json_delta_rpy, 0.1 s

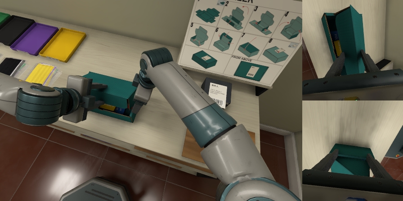R 689 -149 89, 0 26 -97, -100 -1 0, 101. L 643 -17 145, 57 0 -82, 82 1 57, 56. Base. Camera 446 -273 629, 42 12 -90, 29 -96 0

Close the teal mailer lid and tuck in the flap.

{"left": {"position": {"x": -3.1, "y": -0.1, "z": -5.8}}}
